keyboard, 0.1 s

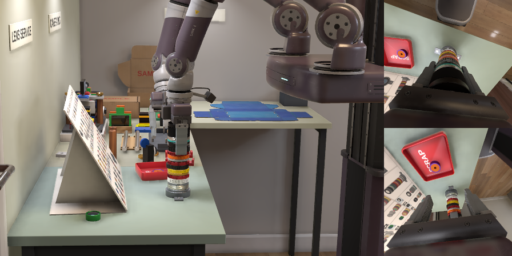R -61 408 1832, 9 87 -48, 98 0 18, 77. L -28 408 1667, 0 100 0, 20 0 -98, 59. Base. Camera 542, 0 21 98, 100 -2 0

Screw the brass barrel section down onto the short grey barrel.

L> a1 e12 x10
